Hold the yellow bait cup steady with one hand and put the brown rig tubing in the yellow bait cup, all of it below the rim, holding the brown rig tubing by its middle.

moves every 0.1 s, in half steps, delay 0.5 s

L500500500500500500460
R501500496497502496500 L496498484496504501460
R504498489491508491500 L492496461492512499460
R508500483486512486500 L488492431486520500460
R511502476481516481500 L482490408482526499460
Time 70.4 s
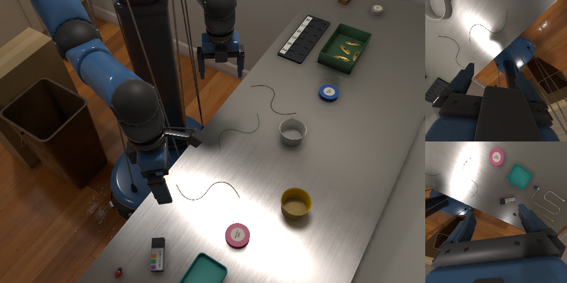C555 R469676349507600494510493401094e422640416 L499697444500600500400500496094e480658519

R512502470480518475500 L480488396479528497466
R512502470480518475500 L480488392479528497500
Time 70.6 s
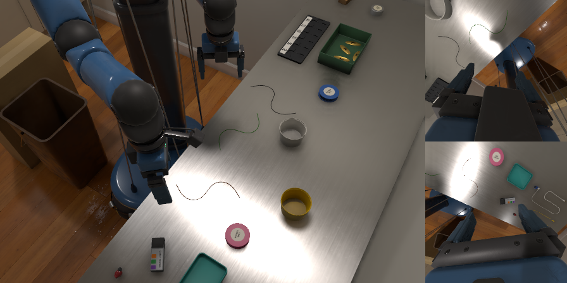C555 R469676349508600494510493401094e422640416 L499697444500600499400500497094e480658519

R512500470480520475500 L480488394479528497500
R512498470482520472500 L480488396479530495500
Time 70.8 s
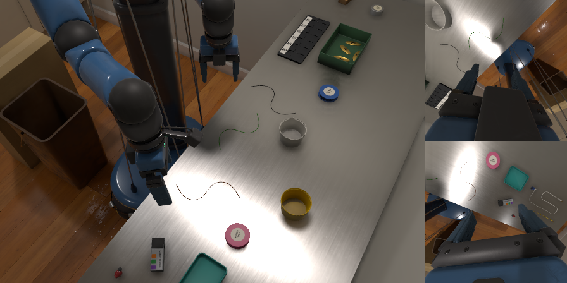C555 R470676347512599489506488401094e421641416 L498696438500600495400500502067e482660517

R512498470481518470500 L480488396481530493500
R512498470483518470500 L478486396481528493500
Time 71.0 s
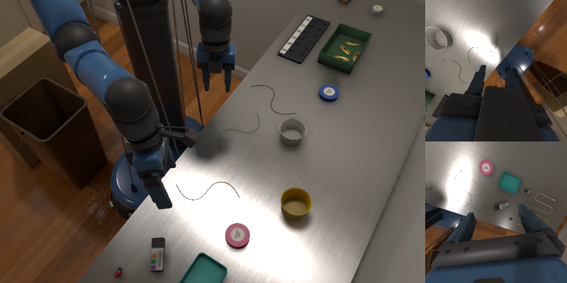C555 R471676344519596481498481402094e419644418 L496695427500599488401502513038e486663511

R512498470486518472500 L479488404483526492500
R510500472488518474500 L483490414487524494500
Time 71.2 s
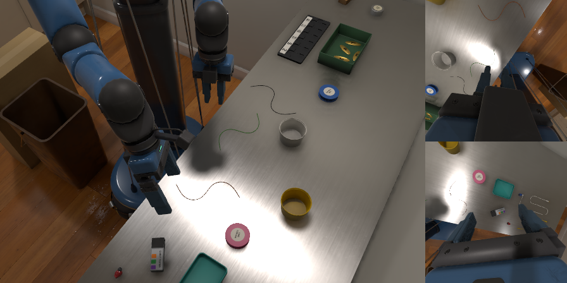C555 R473677341526592472489474404094e417647420 L494694415500598481403504523026e489666503

R509500476492514477500 L488492431491518493500
R508500483495510483500 L493492451493512495500
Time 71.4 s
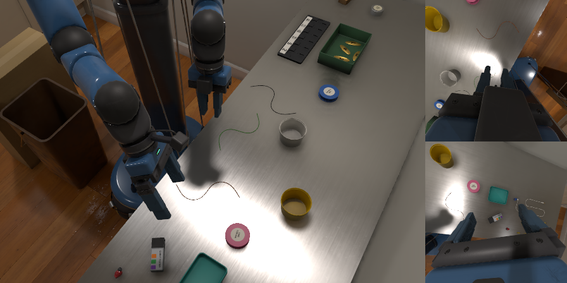C555 R474676337534587464479470407094e414649422 L492693404499596473406509534026e490668495

R504498489497506490500 L496496474496508499500
L499498492
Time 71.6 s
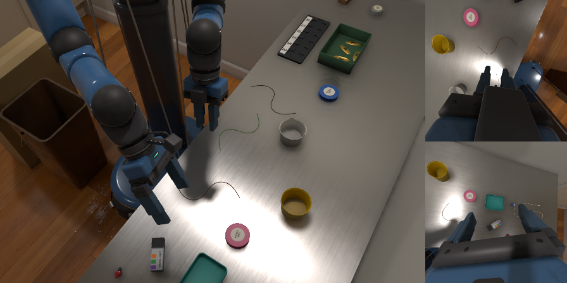C555 R475676334540580456469467411094e412652424 L490691392499594467411514543026e491670486

hold
hold
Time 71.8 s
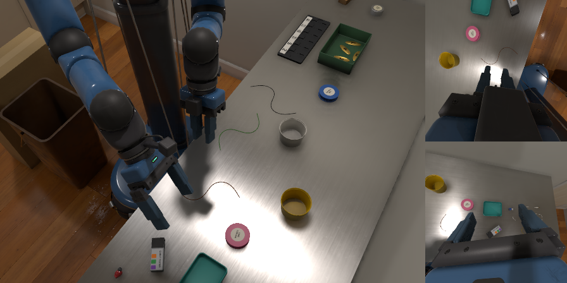C555 R477676331545575451460468414094e411653426 L488690383498593463415518550026e491670478

hold
hold
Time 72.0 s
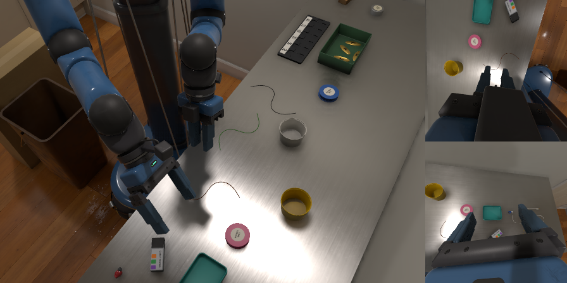C555 R477676329547571448455469416094e410654426 L487690378499592462418521553026e491670474

hold
R500508500e500508500 L500508500e500508500
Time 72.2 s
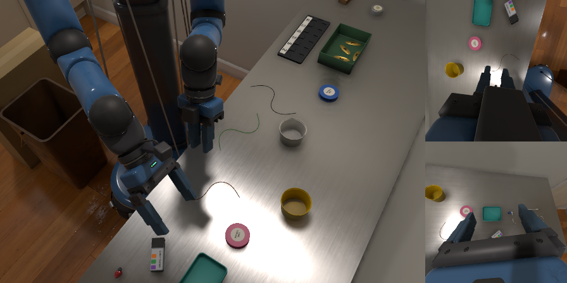C555 R477676329548571448455469416094e410654426 L487690378498592461418521553026e491670473

R500520502e500522500 L500520500e500522500
R500532502e500534500 L500532500e500534500
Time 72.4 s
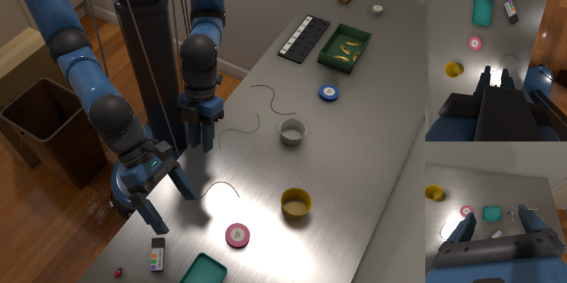C555 R477676329548571448455469416094e410654426 L487690378498592461418521553026e491670473

R500542500e500540500 L500542500e500540502
R500552498e498542502 L500552500e501542506
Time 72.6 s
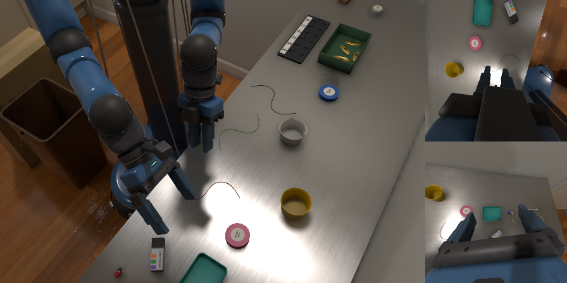C555 R477676329548571448455469416094e410654426 L487690378498592461418521553026e491670473

R500548500e498542502 L500548500e501540504
R500540500e500540500 L500540500e500540502
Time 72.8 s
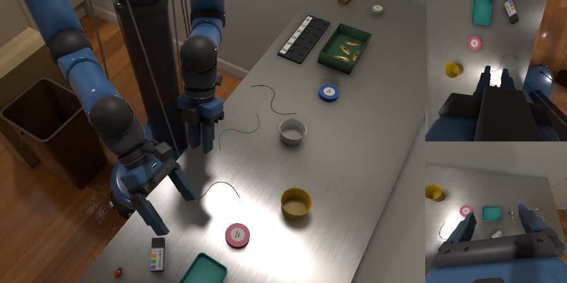C555 R477678329548571448455469416094e410654426 L487691378498592461418521553026e491671473

R500538502e500540500 L498538502e500540500
R500540502e500540500 L498538502e500540500
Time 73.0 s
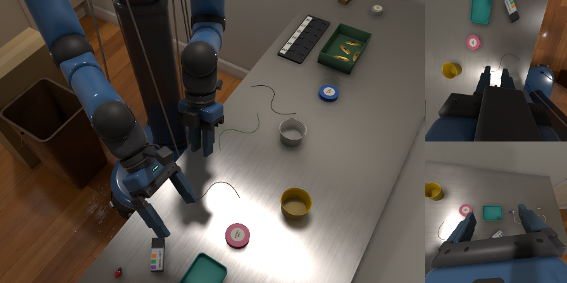C555 R477682329548571448455469416094e410658427 L487695378498592461418521553026e491675473

R500538500e500540500 L500538500e500540500
R500540500e500540500 L500540500e500540500
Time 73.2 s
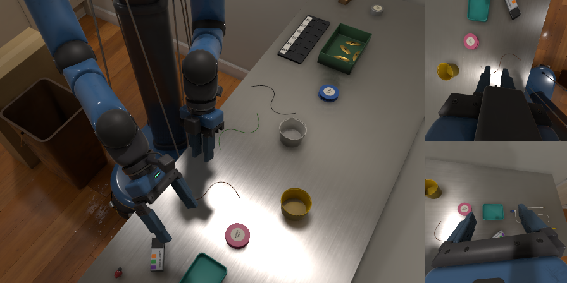C555 R477688329548571448455469416094e410663427 L487702378498592461418521553026e491679473

R500538500e500540500 L500538500e500540500
R500540500e500540500 L500538500e500540500
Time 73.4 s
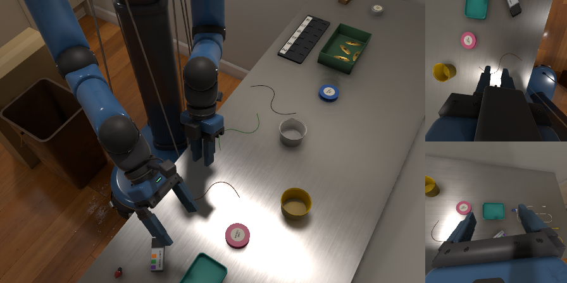C555 R477692329548571448455469416094e410667427 L487706378498592461418521553026e491684474

R500538500e500540500 L500538500e500540500
R500536500e500540500 L500538500e500540500
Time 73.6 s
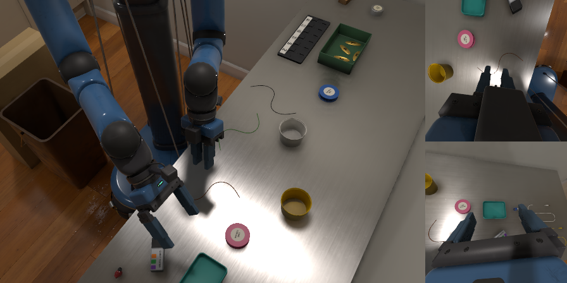C555 R477697329548571448455469416094e410672427 L487710378498592461418521553026e491688474

R500528500e500538498 L500530500e499540496
R500516500e500530498 L500516500e499530494
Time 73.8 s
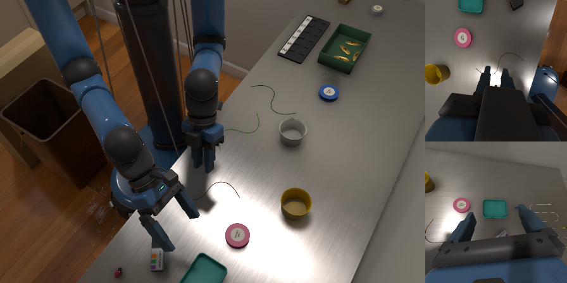C555 R477701329548571448455469416094e410676427 L487715378498592461418521553026e491693474

hold
hold
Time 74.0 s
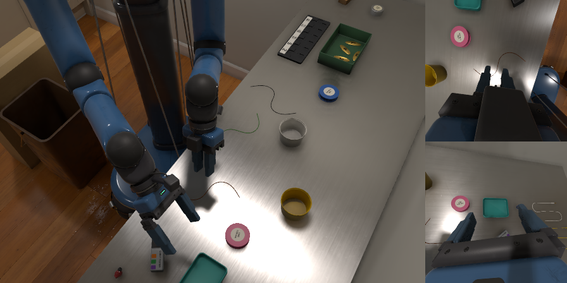C555 R477706329548571448455469416094e410681427 L487719378498592461418521553026e491697474

R500500502
hold
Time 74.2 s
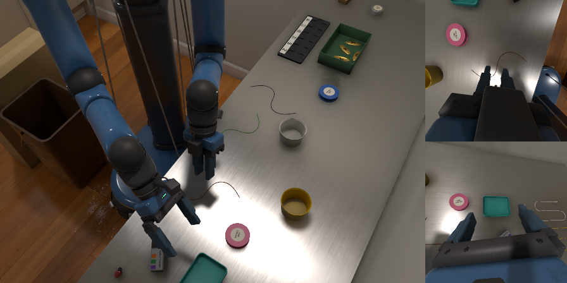C555 R477710329548571448455469416094e410685427 L487724378498592461418521553026e491701474

hold
L500508498506500499500
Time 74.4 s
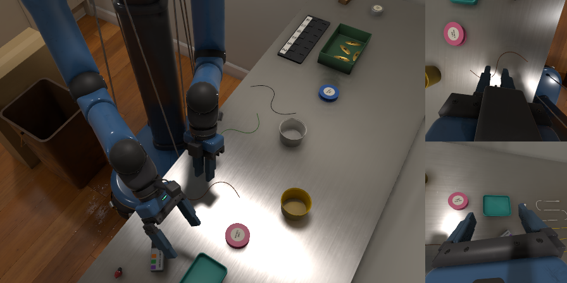C555 R477711329548571448455469416094e410689426 L487725378498592461418521553026e491705473

L499514496516500498500
L499520494524502498500
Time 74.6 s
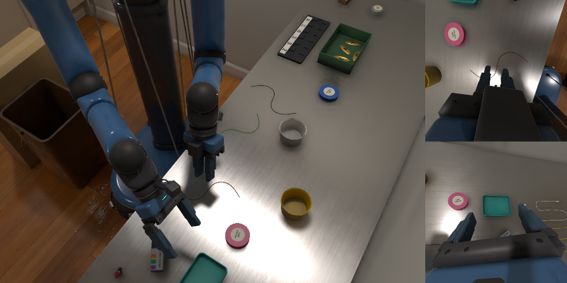C555 R477711329548571448455469416094e410689426 L487725378498592461418521553026e491705473

L501526492528502500489
L501530492530502499500
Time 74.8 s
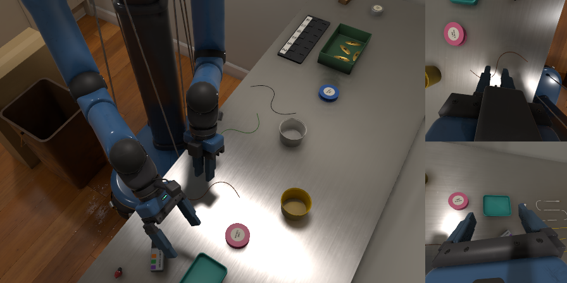C555 R477711329548571448455469416094e410689426 L487725378498592461418521553026e491705473

L499532494528502498500
L499532496524502498500
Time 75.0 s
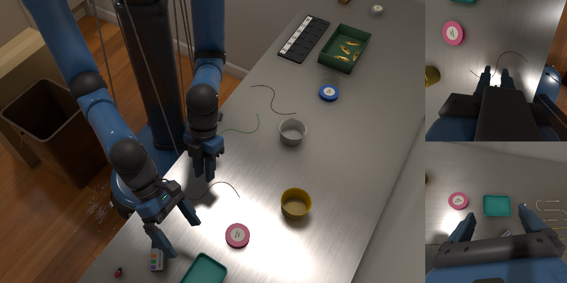C555 R478711329548571448455469416094e410689426 L487726378498593464418519554026e491705472

L500532498520502499500
L500526498512500500500
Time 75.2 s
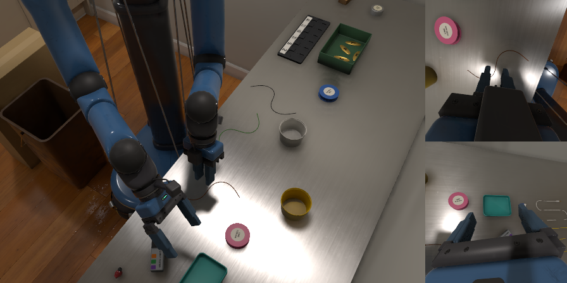C555 R477711329548571448455469416094e410689426 L487728377499596474419514556026e491705467

L500520498
L502510500500500500500
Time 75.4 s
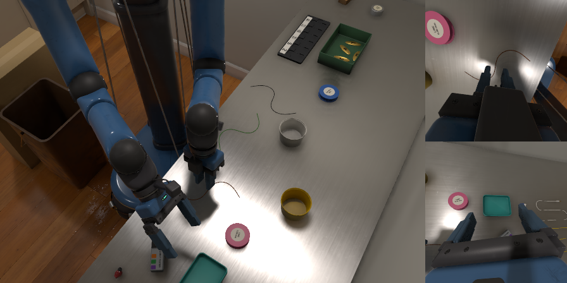C555 R477711329548571448455469416094e410689426 L487732376499599485419508558019e491704460

hold
L500500500
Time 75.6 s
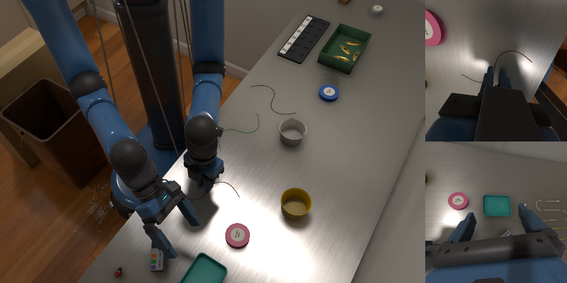C555 R477711329548571448455469416094e410689426 L487736375499600494419503559015e490703456

hold
hold
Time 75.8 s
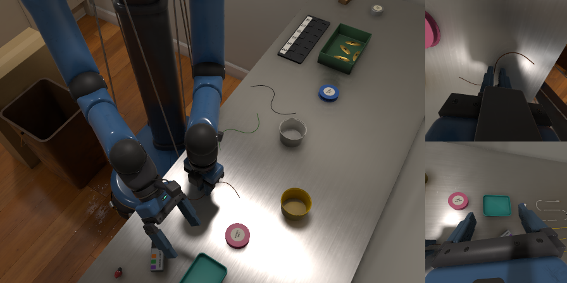C555 R477711329548571448455469416094e410689426 L487738375499600498419500559015e490702453

L500504500
L500506500
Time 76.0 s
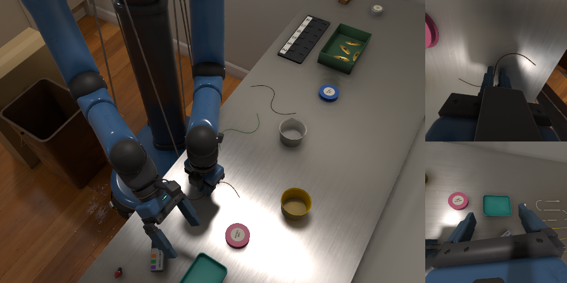C555 R477711329548571448455469416094e410689426 L487739375499600498420500559015e490703453

L500508502
L500508502
L500508500
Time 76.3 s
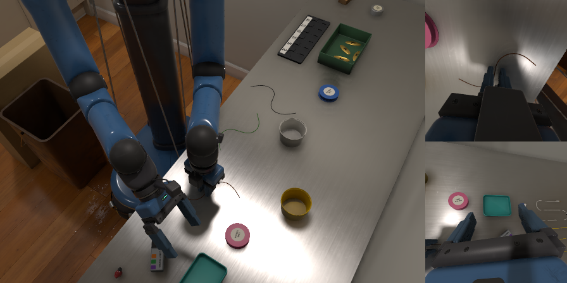C555 R477711329548571448455469416094e410689426 L487739375499600498419501559015e490703453

L500508500
L500500500
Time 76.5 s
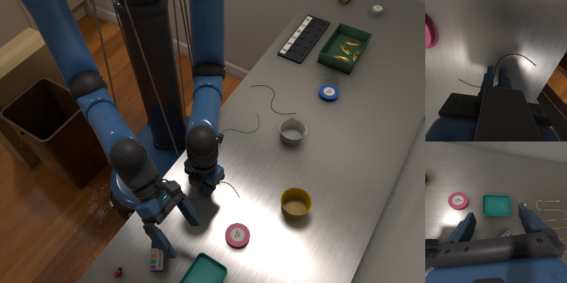C555 R477711329548571448455469416094e410689426 L487740375499600498419501559015e490703453

hold
hold
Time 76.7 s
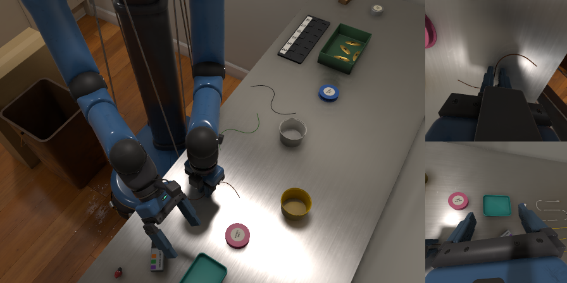C555 R477711329548571448455469416094e410689426 L487741375499600498419500559015e490703454

hold
hold
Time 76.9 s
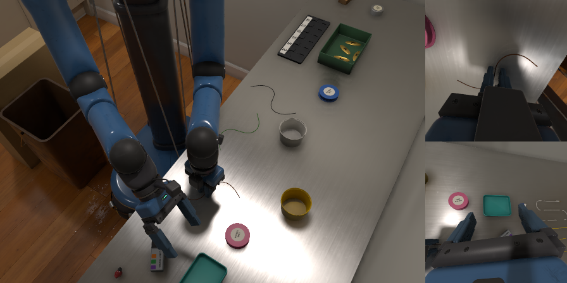C555 R477711329548571448455469416094e410689426 L487741375499600498419501559015e490703454

hold
L500500498500500500497
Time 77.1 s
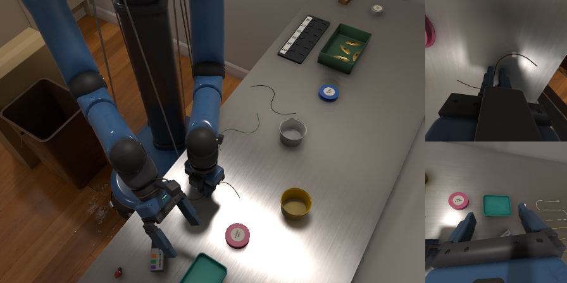C555 R477711329548571448455469416094e410689426 L487741375499600498419500559015e490703454

L500502500
hold
L500502500
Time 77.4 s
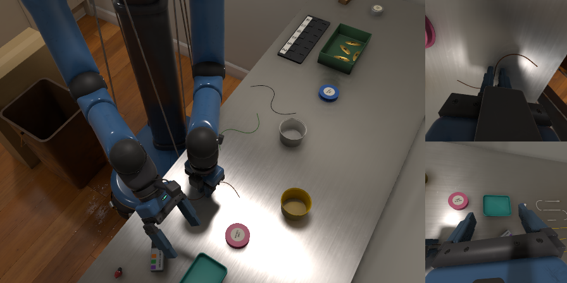C555 R477711329548571448455469416094e410689426 L487741375499600498419500559015e490703454

hold
L500502500500500500497
hold
L502502498500500500497
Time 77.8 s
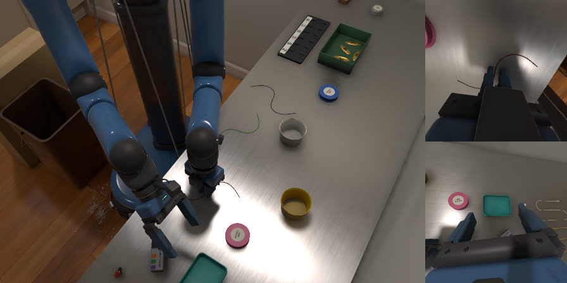C555 R477711329548571448455469416094e410689426 L487741375499600498419500559015e490703454

hold
L500502500500500500497
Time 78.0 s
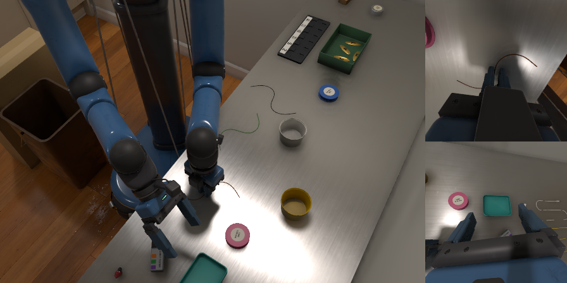C555 R477711329548571448455469416094e410689426 L487741375499600498420500559012e490703454

L500502500
hold
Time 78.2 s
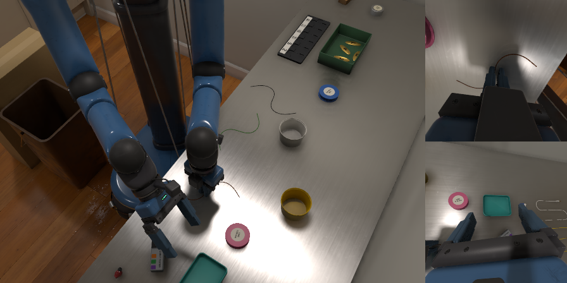C555 R477711329548571448455469416094e410689426 L487741375499600498419500559009e490703454

hold
L500492500494500501500
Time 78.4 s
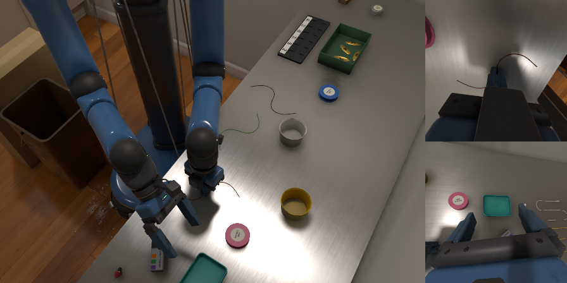C555 R477711329548571448455469416094e410689426 L487741375499600498419500559002e490703454

L502478500486498500500
L502462500480494501500
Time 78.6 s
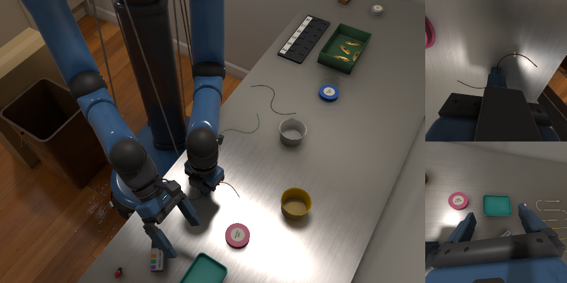C555 R477711329548571448455469416094e410689426 L487741375499600498419500559001e490703453

L502452502476492504500
L506440499470490504500
L510434497468488505500
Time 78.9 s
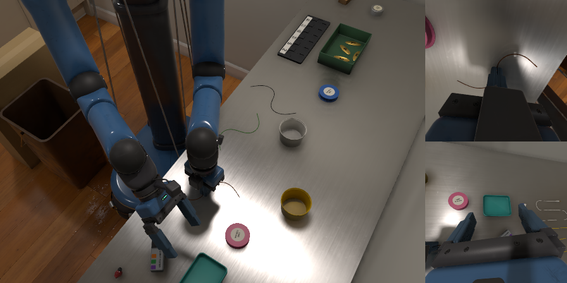C555 R477711329548571448455469416094e410689426 L487741375499600498419500559001e490703453

L512430496471486506500
L513428494471486506500
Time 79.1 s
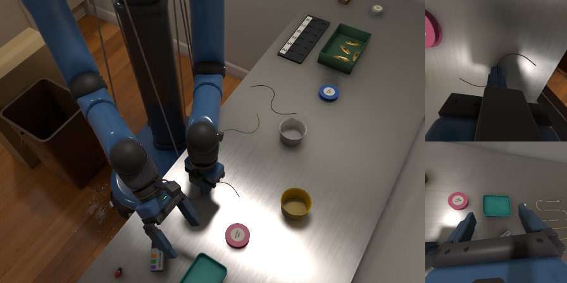C555 R477711329548571448455469416094e410689426 L487738375499600491419504558001e490703456

L515428494471484508500
L517426493471482510500
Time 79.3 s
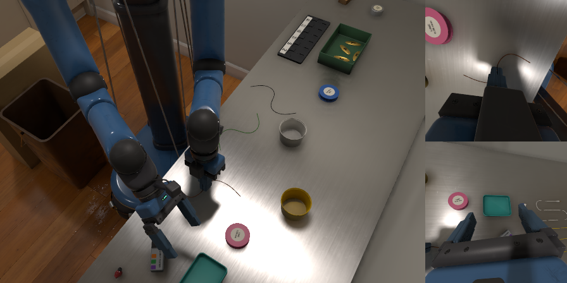C555 R477711329548571448455469416094e410689426 L488732375498598481417508555001e491704459

L523428492475480512500
R505498503 L531432489478480515500
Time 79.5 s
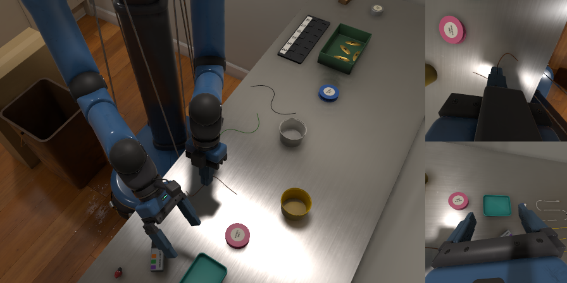C555 R477711329548571448455469416094e410689426 L489724375497595469414513549001e491704463

R524498515501498494500 L542442484480480517500
R549500527504494485500 L552452482483476519500
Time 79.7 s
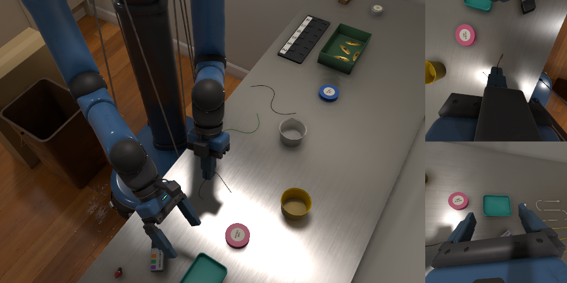C555 R477711329548571448455469416094e410689426 L490716374497591458411516542001e491705466

R573502542505490479500 L563462478489474520500
R591500553504488475500 L573474473493474521500
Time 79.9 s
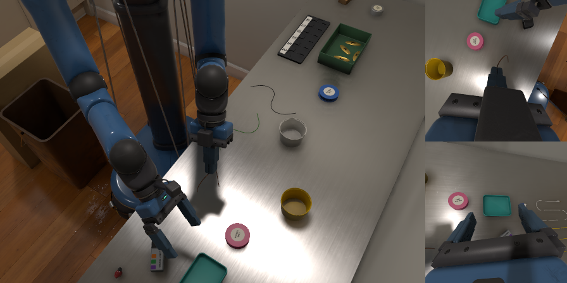C555 R477711329548571448455469416094e410689426 L493708373496586449407516534001e491705468

R598504558506488473500 L582486469497474521500
R598506558506488471500 L588494468501476520500
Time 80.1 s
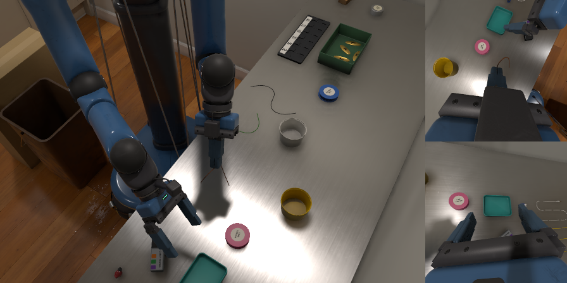C555 R478711330548570448455469416094e410689427 L496701372495581442404513525001e492705467

R598510558504488471500 L589498470500480516500
R595514556504488473500 L583502473500484512500
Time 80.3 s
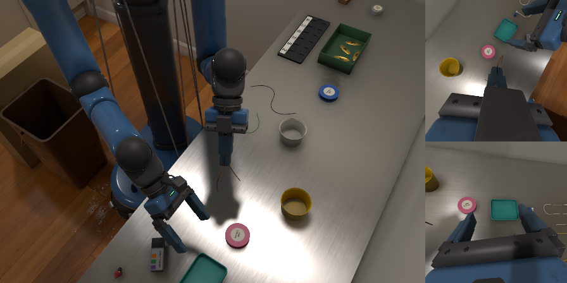C555 R485711333554568451455474415094e411689428 L503696370495577437401506515001e493705466

R594518557504490475500 L572502479501490508500
R589524555505490477500 L562500485501494506500
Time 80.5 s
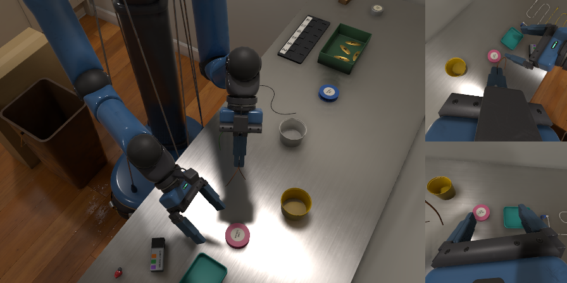C555 R496711340563563455457480412094e413690429 L511693367495575435400498505001e495704462

R578530549503492479500 L551502488500496502500
R565532539502494484500 L541504490500498500500
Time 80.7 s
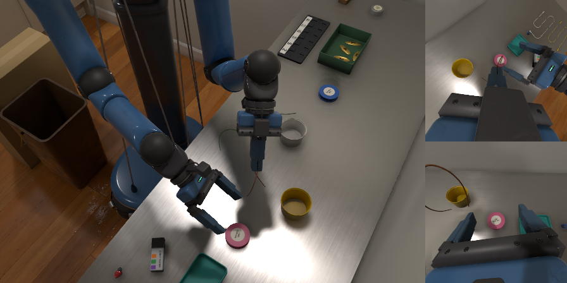C555 R506712346571557459459486410094e415690431 L521693363495575435400491497001e499703457

R547528527500496490500 L531502491500498500500
R529522518501498494500 L521500495
